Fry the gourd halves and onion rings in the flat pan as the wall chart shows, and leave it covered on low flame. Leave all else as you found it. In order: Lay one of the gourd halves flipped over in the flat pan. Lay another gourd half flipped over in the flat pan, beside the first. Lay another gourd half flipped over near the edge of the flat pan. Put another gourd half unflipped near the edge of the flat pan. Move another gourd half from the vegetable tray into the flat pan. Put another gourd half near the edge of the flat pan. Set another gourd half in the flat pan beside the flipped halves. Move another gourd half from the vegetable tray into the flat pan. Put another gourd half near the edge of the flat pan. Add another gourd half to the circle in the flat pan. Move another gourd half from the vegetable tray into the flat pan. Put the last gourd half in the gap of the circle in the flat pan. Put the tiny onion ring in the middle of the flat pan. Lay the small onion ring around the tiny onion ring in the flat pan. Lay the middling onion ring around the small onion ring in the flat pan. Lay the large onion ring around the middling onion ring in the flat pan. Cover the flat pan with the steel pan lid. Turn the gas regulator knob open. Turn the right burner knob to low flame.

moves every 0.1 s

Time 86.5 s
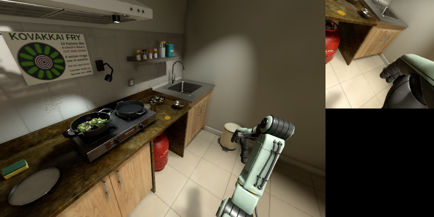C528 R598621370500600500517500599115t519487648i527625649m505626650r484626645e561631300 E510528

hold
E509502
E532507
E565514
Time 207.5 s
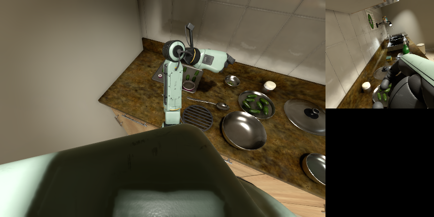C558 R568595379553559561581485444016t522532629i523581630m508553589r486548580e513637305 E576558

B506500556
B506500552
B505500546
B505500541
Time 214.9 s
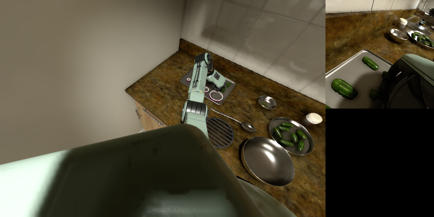C557 R593667403513596523585501448009t523536628i524575630m508553586r486549577e536617320 E576558

R500495500t500509497i501490497m500500496r500500497
R500487500m500500496r500500497
R500479500t500507497i500495498m500500496r500500497
R496470500500499499500t500505498i500497498m500500496r500501497
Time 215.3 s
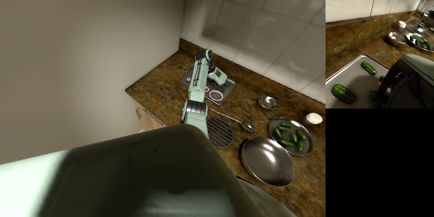C558 R593662403513597523585501448008t522536629i524573630m508553581r487549573e535617320 E576558

R492463500500498498500r500501497
R484460500500495495500i501496498m500500497r500501497
R475458501500492493500t501506498i501494498m500501497r500501497
R468459500500491491500t501507497i501493497
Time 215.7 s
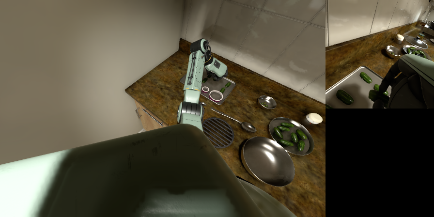C558 R585642403518595525590494456009t522536629i524574631m508554577r486550569e531619319 E576558

R467459498501490490500t501508496r500501498
R470459494502489491500t501510496i502491496r500502499
R474460490503489492500
R479463484504488492500
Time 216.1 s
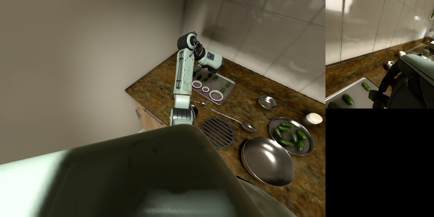C558 R572624401526591532594483471008t523536629i524574631m508554576r486552568e522625316 E576558

R485467479505487493500t501511495i501490495
R490469476505487494500
R494470473505487494500
R497471470506486494500
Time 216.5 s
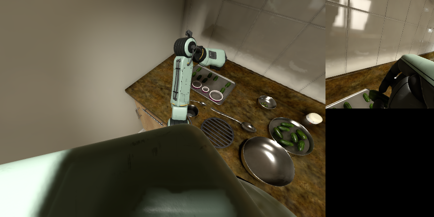C558 R568612392527586543596477487008t523536629i524574630m508554576r486552568e519634308 E576558

R498471467507485495500
R498470465507485495500
R499471468506487495500
R499476473505489496500
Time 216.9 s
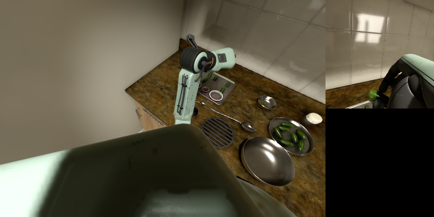C557 R567597376522578559595469507008t523536629i524574630m508554576r486552568e522641300 E576558

R499486485503493497500
hold
Rt501510496i502491496
R500501500t500506497i501494498m500500499
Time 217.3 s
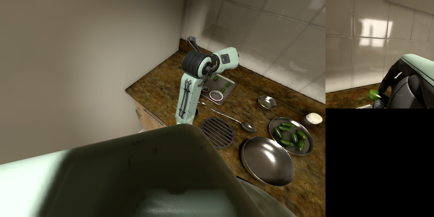C558 R567595374521577561594467510008t523536629i524574631m508554576r486552568e523642298 E576558

Rt500505498i501495499
B500500497
Ri501495498 B499500490
B497500483
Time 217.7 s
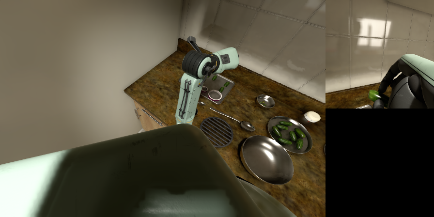C558 R567595374521577561594467510008t522536629i524574632m508554575r486552568e523642298 E576558

B496500476
B496500470
B495500464
R502500500 B494500459
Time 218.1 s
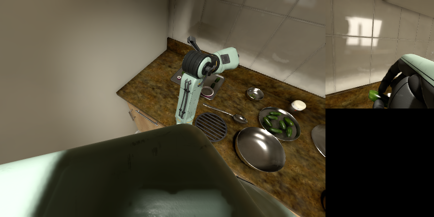C558 R567595374521577561594467510009t522536629i524574632m508554575r486552568e522642299 E576558

B493500453
B492500449
B491500444
R500500499 B491500440
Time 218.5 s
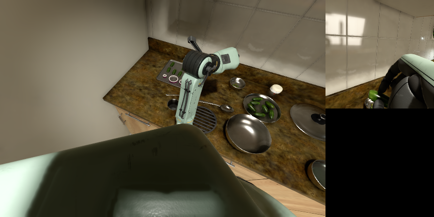C558 R567595374521577561594467510009t522536629i524574632m508554575r486552568e522642299 E576558

B491501437
B491501435
B490501434
B490501433
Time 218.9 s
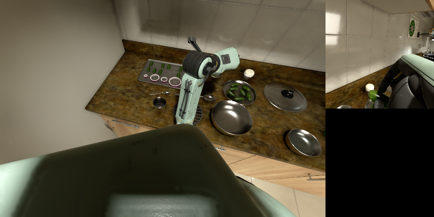C558 R567595374521577561594467510009t522536629i524574632m508554575r486552568e522642299 E576558

B490501433
B490501432
B490501433
B490501435
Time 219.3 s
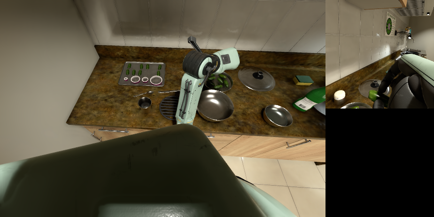C558 R567595374521577561594467510009t522536629i524574632m508554575r486552568e523642298 E576558

B491501438
B491501441
B492501445
B492501449
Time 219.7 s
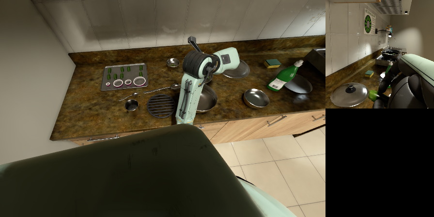C558 R567595374521577561594467510009t522536629i524574632m508554575r486552568e523642298 E576558

B493500453
B494500458
B495500463
B495500469
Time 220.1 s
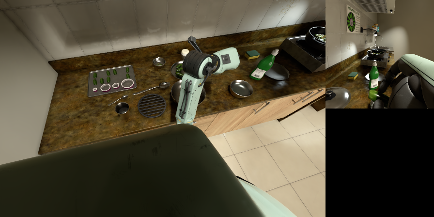C558 R567595374521577561594467510009t522536629i524574632m508554575r486552568e522642299 E576558

B496500476
R499499500 B498500482
R498500501 B499500489
hold
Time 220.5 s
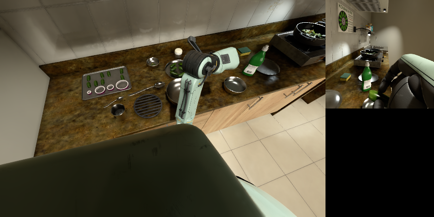C558 R567595374521577561594467510009t522536629i524574632m508554575r486552568e523642299 E576558

Rt502505498i501495497
hold
hold
hold
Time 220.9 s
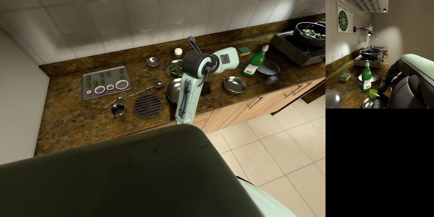C558 R567595374521577561594467510009t524536629i524574631m508554575r486552568e523642298 E576558

hold
B502500500
B505500500
B508500500
B511500501
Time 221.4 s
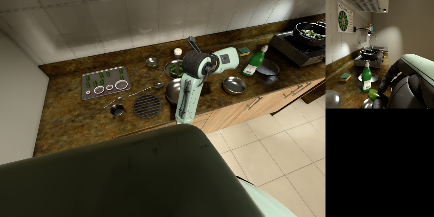C557 R567595374521577561594467510009t524536629i524574631m508554575r486552568e523642298 E576558

B515500501
B519500501
B522500501
B525500501
